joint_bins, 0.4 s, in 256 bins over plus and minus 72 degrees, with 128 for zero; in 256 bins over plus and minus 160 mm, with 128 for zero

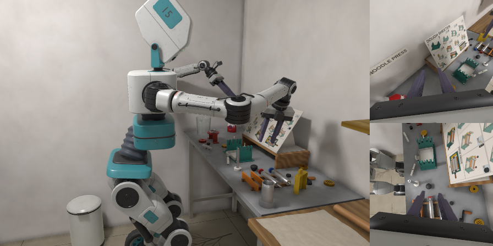R joints 83 37 -72 73 -80 96 -43, 534 -180 169, -11 31 -94, 98 -14 -16, 43. L joints 105 80 -89 111 -81 59 0, 533 313 293, 60 -37 -71, -53 -85 0, 40. Torso joints 257. Base. Camera 0 -1262 536, 15 96 -24, 99 -15 -1

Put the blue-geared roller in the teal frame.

124 137 132 113 127 125 82 86 128 128 128 128 128 128 128 80 128 128 128 128
